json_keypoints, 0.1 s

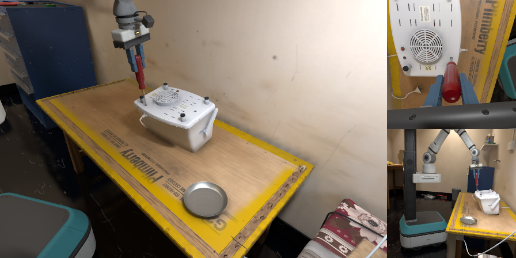R 426 -369 303, 12 -7 -99, -93 33 -13, 25. Base. Camera -262 -711 528, 83 18 -52, 23 -97 4
{"arm": {"points": [412.0, -360.5, 421.5, 447.1, -376.9, 305.7, 404.6, -362.0, 299.6]}, "base": [0.0, 0.0, 0.000]}

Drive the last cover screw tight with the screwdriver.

{"arm": {"points": [412.2, -361.7, 417.6, 432.2, -377.3, 299.9, 419.5, -361.9, 297.4]}, "base": [-0.1, 0.0, 0.000]}
